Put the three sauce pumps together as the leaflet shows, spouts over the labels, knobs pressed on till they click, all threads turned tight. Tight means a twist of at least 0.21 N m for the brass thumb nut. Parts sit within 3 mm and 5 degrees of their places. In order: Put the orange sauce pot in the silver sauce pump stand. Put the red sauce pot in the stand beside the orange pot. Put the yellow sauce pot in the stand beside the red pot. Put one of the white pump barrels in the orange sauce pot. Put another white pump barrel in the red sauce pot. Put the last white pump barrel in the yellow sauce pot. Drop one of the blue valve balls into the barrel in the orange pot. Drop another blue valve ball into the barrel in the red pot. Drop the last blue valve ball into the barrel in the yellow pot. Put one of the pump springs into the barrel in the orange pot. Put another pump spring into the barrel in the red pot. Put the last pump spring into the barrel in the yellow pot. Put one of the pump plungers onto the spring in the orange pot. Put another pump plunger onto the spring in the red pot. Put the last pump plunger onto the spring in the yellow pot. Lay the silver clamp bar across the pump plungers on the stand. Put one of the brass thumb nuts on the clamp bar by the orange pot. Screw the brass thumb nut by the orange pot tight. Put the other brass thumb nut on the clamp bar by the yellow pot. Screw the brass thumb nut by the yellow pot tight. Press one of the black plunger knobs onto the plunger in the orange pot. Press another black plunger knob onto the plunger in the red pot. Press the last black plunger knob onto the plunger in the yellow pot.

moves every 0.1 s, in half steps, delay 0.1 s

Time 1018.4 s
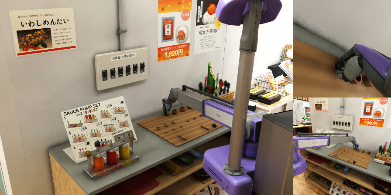C521 R538725757500600500462500593026t515524622i524565623m507565623r492531578l482533570e561671709

Rt503525492i498488497m499491496r500499496l501499496
Rt502521493i498490497l502499496
Rt502522492i498488497m500489495r500499496l502500496
Rr500499496l502500496
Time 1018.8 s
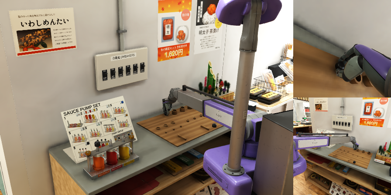C521 R538725757500600500462500593022t515528621i524565623m506565623r492530575l483531566e561671709

Rt502522492i498487497r500499496l501499496
Rt502523491r500499496l501499496
R502494498t502524491i498486496m500488495r500499496l500499496
R500482494t502525490r500499496
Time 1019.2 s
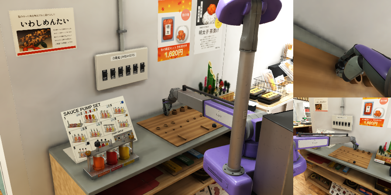C521 R538725757500600500462500593022t515528621i523564623m506565622r492529571l484531561e561671709

R495466488500498502500r500499496l500500497
R486454469500494500500t503526490i498486496m499487495r500499496
R475444448500490500500r500500496
R464438428500488500500t503527489i498485496l500501499
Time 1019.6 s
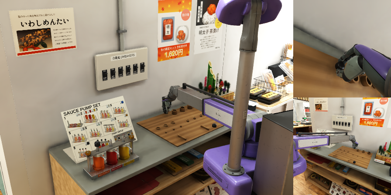C521 R536718753500600500460500592021t514528622i524564623m506565622r492528567l483530558e561666707

R457434415500486500500m499486494
R455434411500484500500t504530487i497483495m499485493r500501498
R453434407500484500500r500501498
R453438405498484500500
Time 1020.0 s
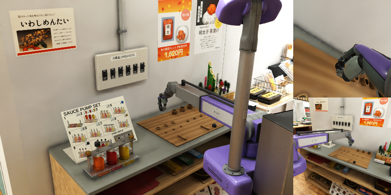C521 R528706737500600501451500587021t515528621i524564623m505565622r492529565l483531556e556656693

R452442403498484502500r500500498
R452448403498484502500
R450454401498482500500
R448460397498482500500
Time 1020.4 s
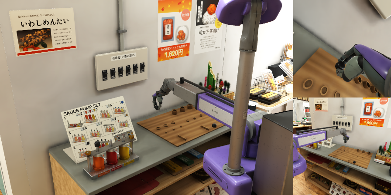C521 R518695718500600500442500582021t515528622i524564623m505565622r492529564l483531556e551646677

R448466397500482500500
R448472395500484500500
R446472395498484502500
R446474395498482502500
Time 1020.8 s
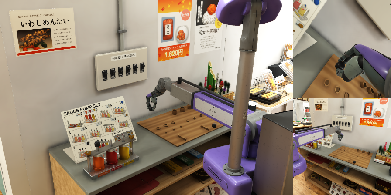C521 R507689697501600501433500574021t515528622i524564623m505565622r492529564l483531556e544641660

R446472395498482500500
R448470397498482500500
R446468397498484500500
R448468397500484502500
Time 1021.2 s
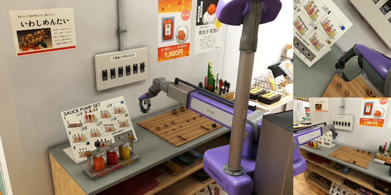C521 R496684677501600500425500566021t515528622i524564623m505565622r492529564l483531556e537636644

R448464397500482502500
R450462397498482502500
R448460397498482500500
R448462399498484500500
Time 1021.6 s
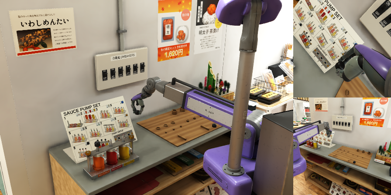C521 R485677656500600501417500557021t515528622i524564623m505565622r492529564l483531556e531631629

R448462399498484500500
R448468397498484500500
R448472397500482502500
R446482395500482502500t503530487
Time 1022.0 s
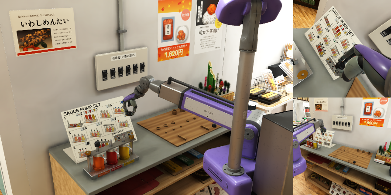C521 R476671639501600501413500548021t515528622i524564623m505565622r492529564l483531556e523625615

R444488393498482502500
R444498393498482500500
R446506395498482500500
R446516395500484500500
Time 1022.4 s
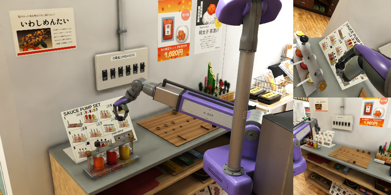C521 R464669615501600501407500536021t514528622i524564623m505565622r492529564l483531556e514624600

R448526399500484502500
R459542417498486502500
R471552440498490502500
R486552467
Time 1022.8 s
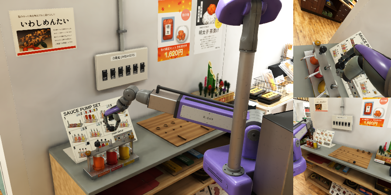C521 R454676597501600501404500526021t514528622i524564623m505565622r492529564l483531556e506628586

R495546488500498500500
R500528498
R502512500
hold
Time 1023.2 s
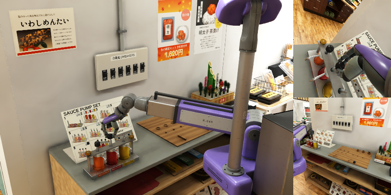C521 R452684594501600501403501525021t514528622i524564623m505565622r492529564l483531556e504636583

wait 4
R502498502
hold
hold
hold
R504500500t502529487i497482494m501485494
R506504500
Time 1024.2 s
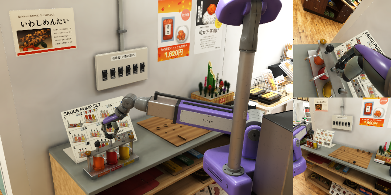C521 R452684594501600501403500525021t514528622i524564623m505565622r492529564l483531556e504636584

R506508500
R504510500
R502510500
R502510500t506530487i498484495m498486494
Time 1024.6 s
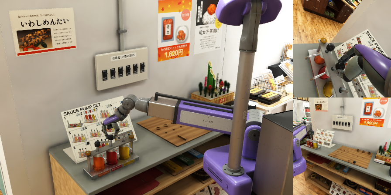C521 R453686594501600501403500525021t512527621i523563623m507565623r492529564l483531556e505637584

R502510500
R502508500
R502508500
R502512500t506530487m500485493
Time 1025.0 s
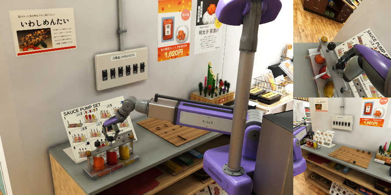C521 R453688594501600501403500525021t512528621i524563623m506565623r492529564l483531556e505639584

R502514500
R502518500
R502520500
R500498502500500500500
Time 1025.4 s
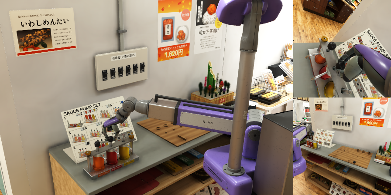C521 R453688594500600501403500525020t513528621i524563623m507565622r492529564l483531556e505640583

R502496502
hold
hold
hold
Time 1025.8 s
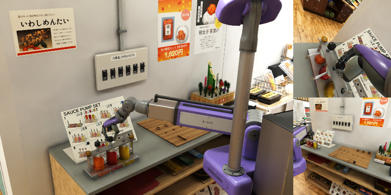C521 R453688594500600501403500525021t513528621i524563623m507565622r492529564l483531556e505640584

hold
R502498498
R502494498
hold
R502492500
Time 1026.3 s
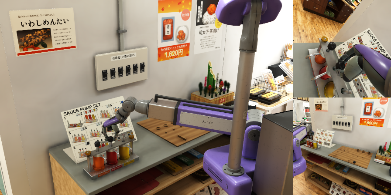C521 R453688594500600501403500525021t513528621i524563623m507565622r492529564l483531556e505639583

hold
hold
R502496498t504523491i498488497m499488496
R502498498t501508498i499496499m500496499r500500499
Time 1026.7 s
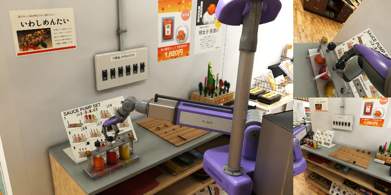C521 R453688594500600501403500525021t513528621i524563623m507565622r492529564l483531556e505639583

R502496500t500499500i499500500m500500499r500500499
R502494500i500501500m500500499r499500500
R502492500t500499500m500501500r499500500
R502484500i500501500m500501500r500500499
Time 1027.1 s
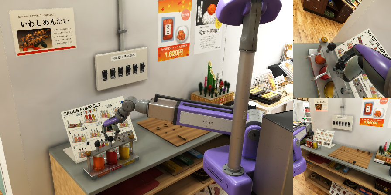C521 R453687594500600501403500525024t513526622i524564623m507566622r492529564l483531556e505639583

R502470500t500498500i500502500m500503500r501500500
R502458500t501494500i500507500m500507500r500500503l500500502
R504468500t502492500i500511500m500510500r499501506l500500508
R502484500t502494500m500507500l500500510
